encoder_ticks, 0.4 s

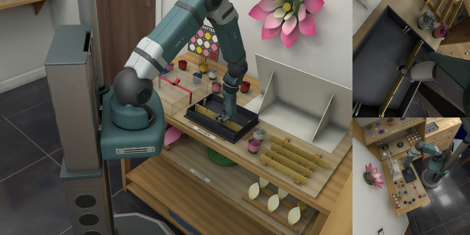R joints -31 43 108 42 93, 410 249 57, -44 44 -79, 27 -77 -58, 0, tips 55 48 115, 21 46 120, 5 46 118. Torso joints 636. Base. Camera 38 -822 859, 15 79 -59, 99 -15 5
1696,2536,3277,2522,3101,0,55,48,115,21,46,120,5,46,118,636,0,0,2048

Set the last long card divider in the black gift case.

1696,2482,3286,2568,3101,0,50,48,116,21,45,119,5,46,118,636,0,0,2048
